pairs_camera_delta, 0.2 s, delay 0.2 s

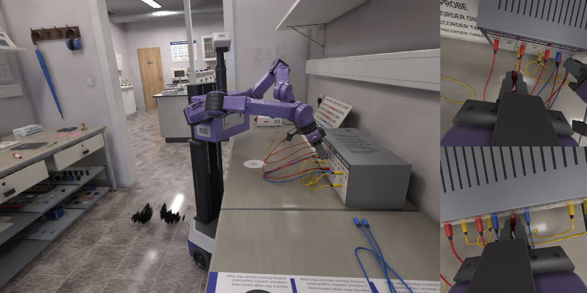R 428 37 1013, 51 83 20, -14 32 -94, 11. L 385 -73 1162, 47 86 22, -14 31 -94, 11. Base. Camera 486, -6 -95 -31

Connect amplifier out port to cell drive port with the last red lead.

R: position x=+5 y=+0 z=-1 rotation rx=+0.0 ry=+0.1 rz=-0.1 grip=-11 | L: position x=+0 y=+0 z=+0 grip=-11 | base forward=+0 left=+0 turn_left=+0.0
